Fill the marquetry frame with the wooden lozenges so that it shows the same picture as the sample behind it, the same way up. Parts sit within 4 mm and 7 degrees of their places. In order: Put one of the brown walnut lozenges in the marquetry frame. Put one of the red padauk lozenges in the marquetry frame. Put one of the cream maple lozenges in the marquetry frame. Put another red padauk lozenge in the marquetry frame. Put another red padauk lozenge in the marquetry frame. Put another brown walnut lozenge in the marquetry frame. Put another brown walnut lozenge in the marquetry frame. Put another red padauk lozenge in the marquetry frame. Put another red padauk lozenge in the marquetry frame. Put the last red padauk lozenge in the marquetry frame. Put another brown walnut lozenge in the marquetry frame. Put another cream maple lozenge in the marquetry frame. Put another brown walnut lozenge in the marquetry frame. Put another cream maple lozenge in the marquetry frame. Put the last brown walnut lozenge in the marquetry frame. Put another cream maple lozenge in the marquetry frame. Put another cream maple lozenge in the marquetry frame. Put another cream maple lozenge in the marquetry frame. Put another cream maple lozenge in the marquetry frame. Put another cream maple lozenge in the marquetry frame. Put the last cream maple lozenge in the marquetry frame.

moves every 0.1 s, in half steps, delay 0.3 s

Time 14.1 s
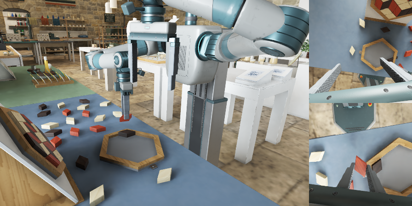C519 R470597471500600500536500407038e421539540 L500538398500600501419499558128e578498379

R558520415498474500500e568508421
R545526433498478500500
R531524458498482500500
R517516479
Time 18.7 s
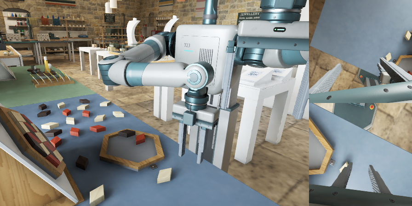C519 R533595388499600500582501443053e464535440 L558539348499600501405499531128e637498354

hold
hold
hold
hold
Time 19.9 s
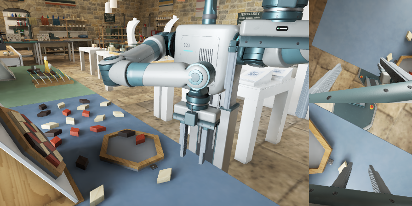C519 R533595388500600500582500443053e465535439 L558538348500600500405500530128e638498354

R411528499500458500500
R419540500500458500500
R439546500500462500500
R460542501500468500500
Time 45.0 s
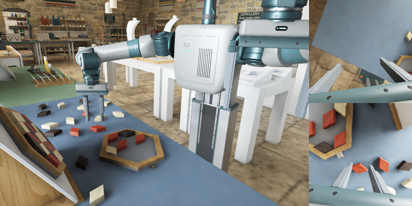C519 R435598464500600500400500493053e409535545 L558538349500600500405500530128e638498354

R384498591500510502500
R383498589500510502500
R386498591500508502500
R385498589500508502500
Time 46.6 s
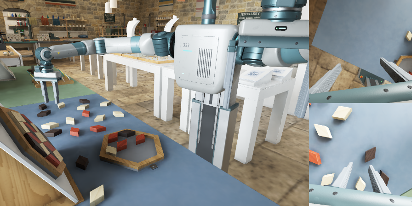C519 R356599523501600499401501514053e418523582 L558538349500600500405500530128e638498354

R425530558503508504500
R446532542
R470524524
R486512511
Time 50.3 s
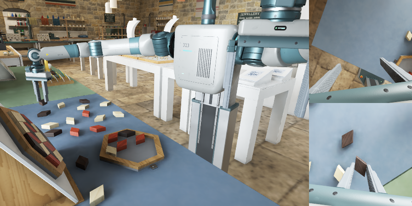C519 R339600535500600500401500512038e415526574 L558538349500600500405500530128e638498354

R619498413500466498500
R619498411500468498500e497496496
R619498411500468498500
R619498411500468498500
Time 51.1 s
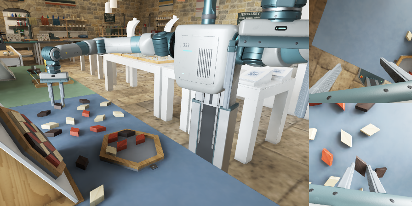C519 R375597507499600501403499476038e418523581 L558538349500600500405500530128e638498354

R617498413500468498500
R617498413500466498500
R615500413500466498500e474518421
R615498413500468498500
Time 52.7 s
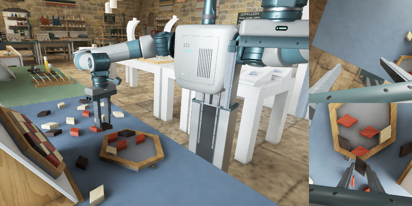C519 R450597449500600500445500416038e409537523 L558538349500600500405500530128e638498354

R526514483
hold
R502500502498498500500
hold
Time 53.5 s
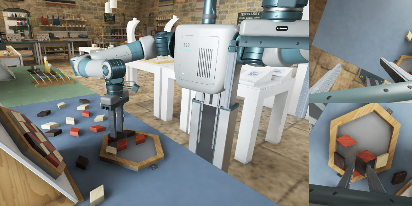C519 R464601438500600500461500408038e413541505 L558538349500600500405500530128e638498354

R499524504
R499526504
R500522502
R500514502
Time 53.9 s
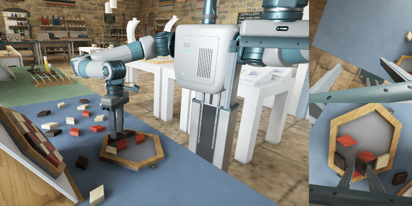C519 R465603438500600500462500408038e413542506 L558538348500600500405500530128e638498354

R500508502500500500515
hold
hold
hold
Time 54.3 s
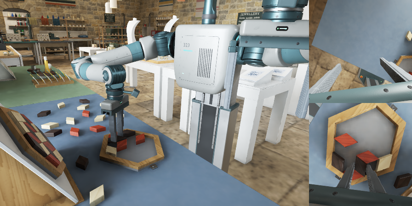C519 R464607438500600500462500408038e414544506 L558538349500600500405500530128e638498354

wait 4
R499498504
hold
hold
hold
R501500504
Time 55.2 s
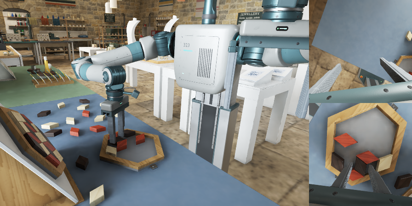C519 R464607438500600500462500408053e414545506 L558538349500600500405500530128e638498354

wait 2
R497478507
R491458516
R473448545500504500500
R455454579500506500500
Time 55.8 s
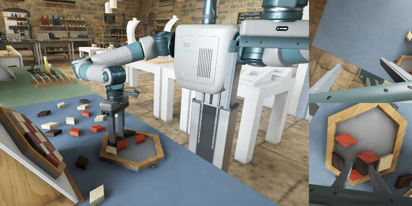C519 R464607439500600500462500408053e414545507 L558538349500600500405500530128e638498354

R439466606500508500500
R431480619500510500500
R430490624500510500500
R430496624500510500500
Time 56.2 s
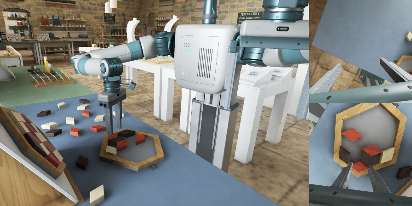C519 R459600446500600500460500408053e411541513 L558538348500600500405500530128e638498354

R430498624500510500500
R430500624502510500500e517462655
R432498621502510500500e524456654
R430498622502510500500
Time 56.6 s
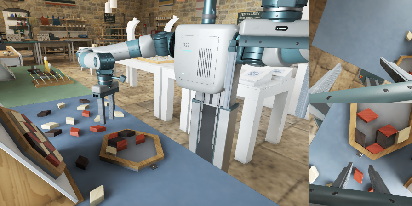C519 R449598464500600499456499410053e408536538 L558538349500600500405500530128e638498354

R430498622500510500500
R430498622500510500500
R430498622500510500500
R430498622500510500500
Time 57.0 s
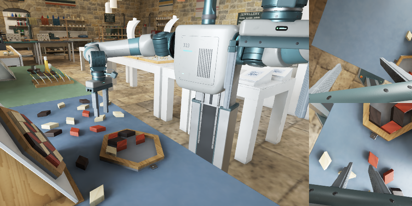C519 R436598486500600500450500413053e412530565 L558538349500600500405500530128e638498354

R430498622500510500500
R432498621500510502500
R432498621502510502500
R432498623502510502500
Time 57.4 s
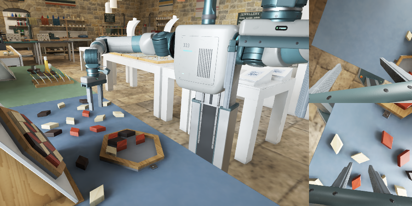C519 R424598506501600499445500416053e422522588 L558538349500600500405500530128e638498354

R430498622500510500500
R430498622500510500500e561464561
R430498622500510500500e555472549
R432500621500508502500e550478542
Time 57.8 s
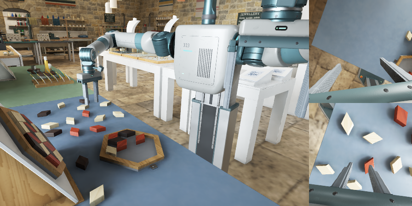C519 R412598526500600500441500420053e433513604 L558538349500600500405500530128e638498354

R432502621500508502500
R431506619500510502500
R435514615502510502500
R441520606502510502500
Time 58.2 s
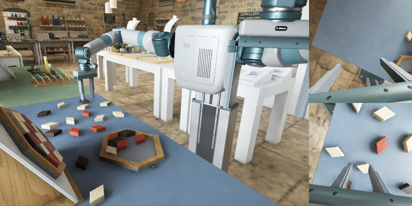C519 R402599543501600500437500423053e443507614 L558538349500600500405500530128e638498354

R453528583502508502500
R468530560500508502500
R482524536
hold
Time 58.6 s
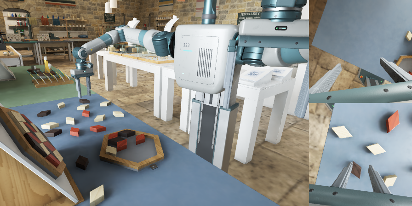C519 R390601563501600500432500426053e448504617 L558538349500600500405500530128e638498354

R499502506
hold
hold
hold
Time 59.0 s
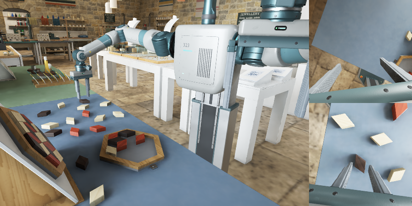C519 R386605569500600500430500428053e448504617 L558538349500600500405500530128e638498354

hold
R504498497
hold
R504496497
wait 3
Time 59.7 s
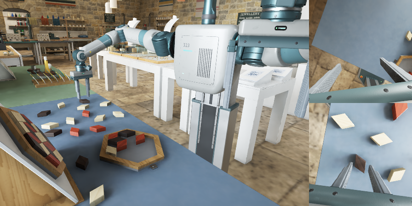C519 R386605569500600500430500428053e448504617 L558538349500600500405500530128e638498354

R506516501500496500500
R509530503500494500500e493514497
R509532503500494500500e493514497
R504520501e493508495
Re495506497
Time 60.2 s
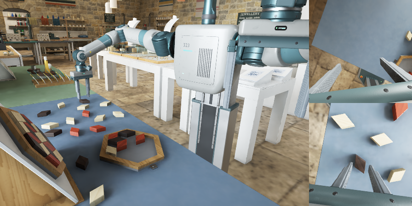C519 R387606569500600500431500428053e448504617 L558538349500600500405500530128e638498354

hold
R502498498
R502498500500500500482
hold
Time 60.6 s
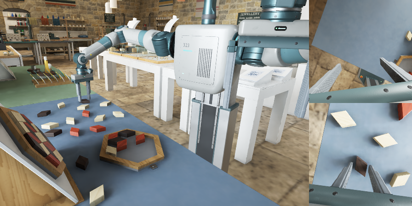C519 R387610570500600500432500426053e448506617 L558538349500600500405500530128e638498354

hold
hold
R502494500
R504476499
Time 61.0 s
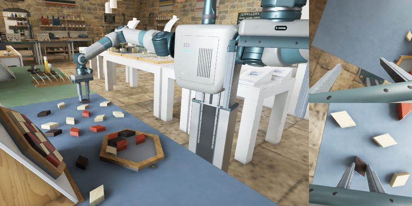C519 R387610569500600500432500426038e448506617 L558538349500600500405500530128e638498354

R507454493
R523436468500496500500
R540428438500494500500
R558442411500492500500
R569460395500492500500
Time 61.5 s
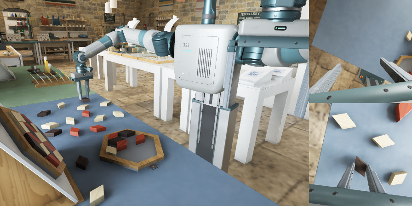C519 R387606569500600500432500426038e448505618 L558538349500600500405500530128e638498354

R578480387500492500500
R580490385500490500500
R582496385500490500500
R584498384500490498500
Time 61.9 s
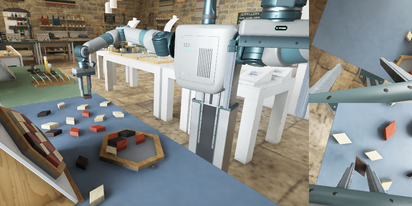C519 R396597554500600500436500423038e449504618 L558538349500600500405500530128e638498354

R584498384498492498500
R586498386498492498500
R586498388498492500500
R589498389500490500500
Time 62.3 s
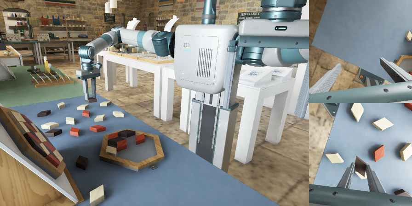C519 R410597535500600501440500420038e442507612 L558538349500600500405500530128e638498354

R589498389500490500500
R591498389500492498500
R591498391498492498500e427554383
R591498393498492498500e431554370
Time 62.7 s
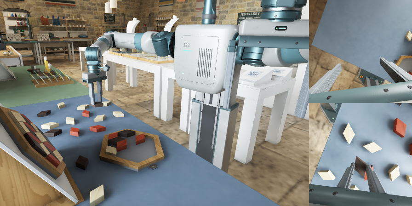C519 R424597517499600500444500417038e431514602 L558538349500600500405500530128e638498354

R592498395500490500500e433550355
R593498395500490500500
R595498394500490500500
R595498394500492500500
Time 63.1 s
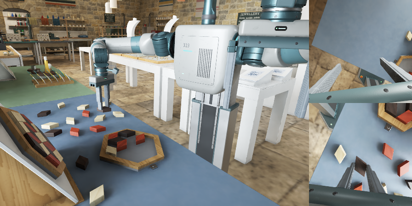C519 R436597501500600500447500415038e419524584 L558538349500600500405500530128e638498354

R598498396500492498500
R598498398498492498500
R600500400498490498500
R599502402498490500500e512534319
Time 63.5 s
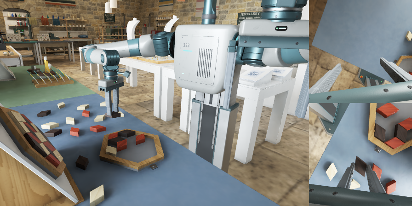C519 R454597481500600501452500412038e410532557 L558538349500600500405500530128e638498354

R596508406500490500500e523530328
R589512416500492500500
R574520433500492500500
R556522450
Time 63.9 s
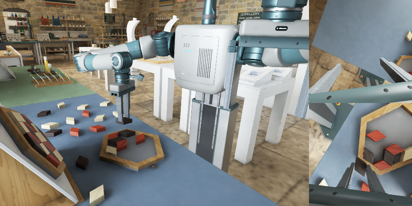C519 R470597464500600500457500410038e409540526 L558538349500600500405500530128e638498354

R532518472498496498500
hold
hold
R502500502
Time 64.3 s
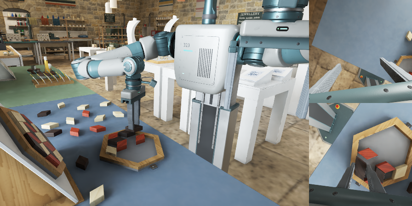C519 R481600453500600501461501408038e414545504 L558538348500600500405500530128e638498354

hold
hold
R500504502
R501510504500498500500
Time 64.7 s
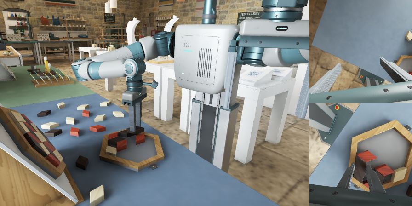C519 R482601452500600500461500408038e415546502 L558538349500600500405500530128e638498354

R499518504
R499522504
R500524502
R500522502
